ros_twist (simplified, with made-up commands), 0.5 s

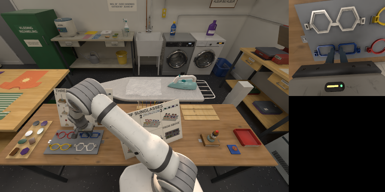R 469 422 876, -1 0 -100, 25 97 0, 16. Base. Head -14 44. Camera 3 130 1636, 69 -17 -70, -24 -97 0

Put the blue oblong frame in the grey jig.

twist: {linear: {x: 0.000, y: 0.000, z: 0.000}, angular: {x: 0.00, y: 0.00, z: 0.00}}
gripper: {position: 0.045}
cmd_vel: {linear: {x: 0.000, y: 0.000}, angular: {z: 0.000}}
head: {pan: 0.00, tilt: 0.00}
